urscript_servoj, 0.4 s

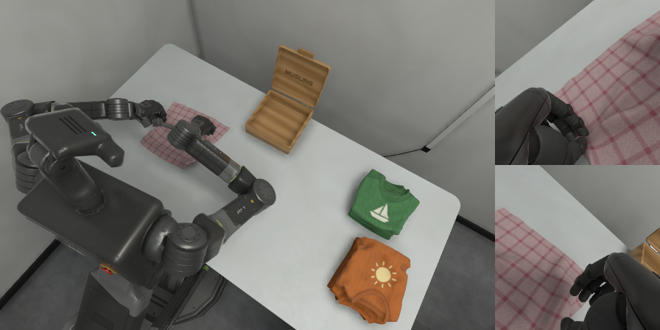R joints 58 16 -61 120 22 -106 68, 444 8 82, -1 7 -100, 100 7 0, 28, tips 15 25 125, 21 68 125, 4 68 126, -13 69 122, -27 71 110. L joints 56 61 -67 125 37 -64 60, 457 208 16, -1 -7 -100, -99 14 0, 0, tips 15 -45 121, 22 -56 125, 5 -53 123, -12 -52 121, -28 -54 109. Torso joints 187. Base. Camera 26 -410 1072, 36 19 -91, 44 -90 -1
servoj([1.0194, 0.2762, -1.0726, 2.0916, 0.3857, -1.8419, 1.1897]) # right
rq_move(180) # right
set_thumb([0.015, 0.025, 0.125]) # right
set_index([0.021, 0.068, 0.125]) # right
set_middle([0.004, 0.068, 0.126]) # right
set_ring([-0.013, 0.069, 0.122]) # right
set_little([-0.027, 0.071, 0.110]) # right
servoj([0.9828, 1.0686, -1.1628, 2.1766, 0.6390, -1.1208, 1.0445]) # left
rq_move(255) # left
set_thumb([0.015, -0.045, 0.121]) # left
set_index([0.022, -0.056, 0.125]) # left
set_middle([0.005, -0.053, 0.123]) # left
set_ring([-0.012, -0.052, 0.121]) # left
set_little([-0.028, -0.054, 0.109]) # left
set_torso([0.187])
set_base([0.000, 0.000, 0.0000])

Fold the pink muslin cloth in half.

rq_move(179) # right
set_little([-0.027, 0.072, 0.110]) # right
servoj([0.9821, 1.1407, -1.1450, 2.1597, 0.7092, -1.0595, 0.9847]) # left
set_thumb([0.019, -0.068, 0.109]) # left
set_index([0.020, -0.041, 0.118]) # left
set_middle([0.005, -0.049, 0.121]) # left
set_base([0.000, 0.000, 0.0002])
